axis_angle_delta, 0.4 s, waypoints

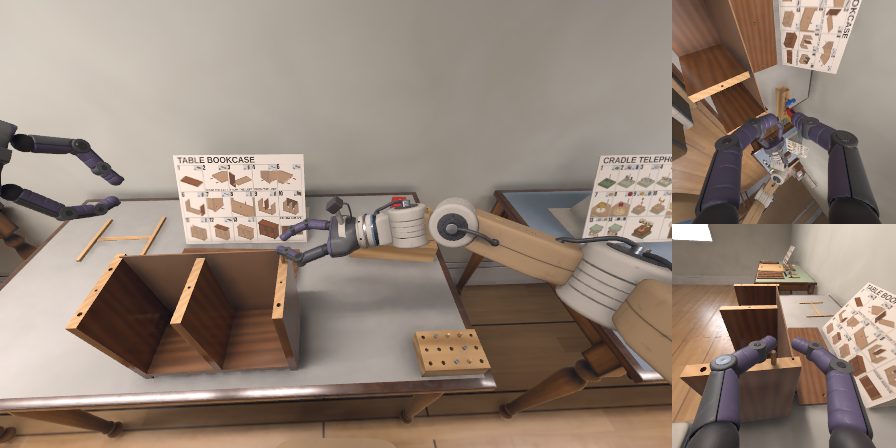R 443 101 315, 8 95 -29, 100 -9 0, 17, tips 0 -17 146, 0 16 146. L 406 329 471, 52 -42 -74, 82 0 57, 16, tips 0 16 146, 0 -16 146. Base. Head 0 44. Camera 99 2 701, 72 0 -70, 0 -100 0

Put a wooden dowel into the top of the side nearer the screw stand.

right position: 0.5 0.0 0.0; rotation: 1.00 -0.09 -0.03 8.5; gripper: 1.7; thumb: 0.0 -0.1 0.0; index: 0.0 0.0 0.0
left position: 0.0 0.0 0.0; gripper: 1.6; thumb: 0.0 -0.1 0.0; index: 0.0 0.0 0.0
base: 0.0 0.0 0.0
